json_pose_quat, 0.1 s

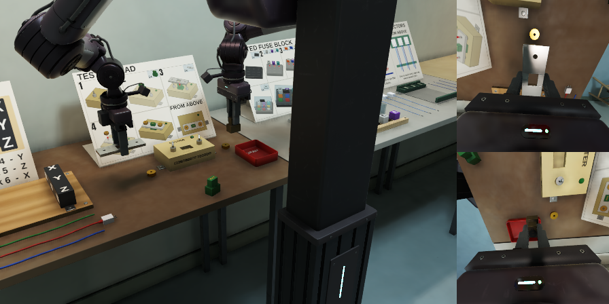R 410 -129 133, 0 0 -100, 100 0 0, 16. L 446 218 117, 0 0 -100, -100 0 0, 41. Base. Camera -576 530 602, 75 -49 -44, -55 -84 -1
{"right": {"position": [0.410, -0.129, 0.133], "rotation": [0.001, 0.707, 0.707, -0.001], "gripper": 0.016}, "left": {"position": [0.446, 0.218, 0.117], "rotation": [0.001, 0.706, -0.708, 0.000], "gripper": 0.041}, "base": [0.000, 0.000, 0.000]}

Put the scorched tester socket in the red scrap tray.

{"right": {"position": [0.387, -0.171, 0.130], "rotation": [0.000, 0.707, 0.707, -0.002], "gripper": 0.007}, "left": {"gripper": 0.031}}
